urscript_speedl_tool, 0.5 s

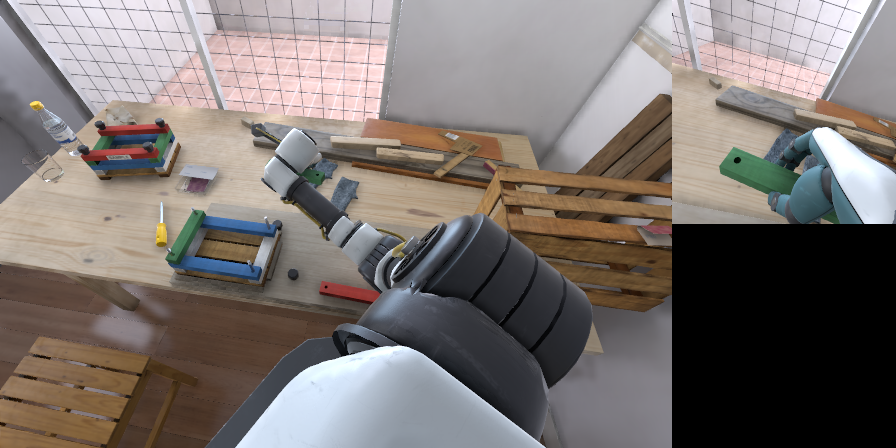R -127 586 620, -34 93 13, 35 0 94, 26, tips 15 26 124, 23 66 126, 6 67 125, -10 42 56, -22 41 51. Base. Head -51 54. Camera 793, -1 81 59, 100 1 0

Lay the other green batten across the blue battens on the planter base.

speedl(in_tool([0.004, 0.003, 0.006, 0.00, -0.01, 0.00]), a=5)
rq_move(227)
set_thumb([0.000, 0.000, 0.000])
set_index([0.000, 0.000, 0.000])
set_middle([0.000, 0.000, 0.000])
set_ring([0.000, 0.000, 0.000])
set_little([0.000, 0.000, 0.000])
set_base([0.005, 0.003, 0.004])
set_head([0.00, 0.00])
